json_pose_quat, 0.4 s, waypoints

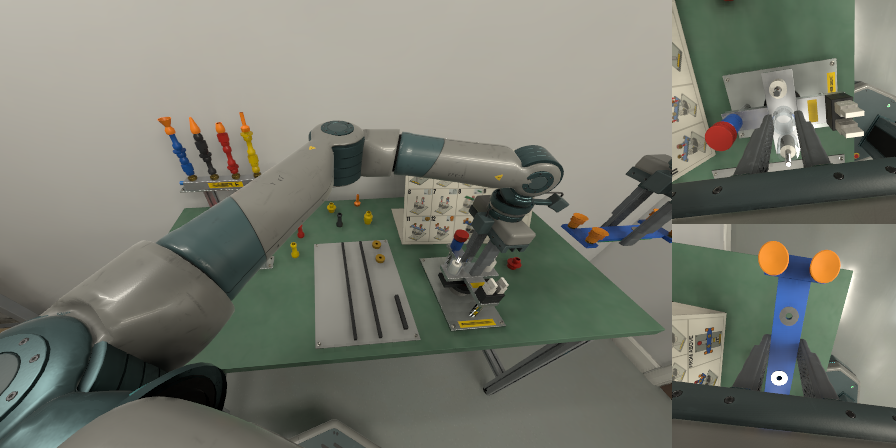R 767 -388 197, 0 0 -100, -86 -50 0, 37. L 603 -110 116, 0 0 -100, -86 -51 0, 31. Base. Head 26 42. Camera 133 34 578, 66 33 -67, 44 -90 0
{"right": {"position": [0.767, -0.388, 0.197], "rotation": [0.001, -0.867, 0.499, -0.001], "gripper": 0.037}, "left": {"position": [0.603, -0.110, 0.116], "rotation": [0.000, 0.868, -0.497, 0.002], "gripper": 0.031}, "base": [0.000, 0.000, 0.000], "head": [0.453, 0.733]}

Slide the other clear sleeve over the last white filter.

{"right": {"position": [0.767, -0.388, 0.198], "rotation": [0.001, -0.867, 0.499, -0.002], "gripper": 0.026}, "left": {"position": [0.604, -0.112, 0.177], "gripper": 0.025}}
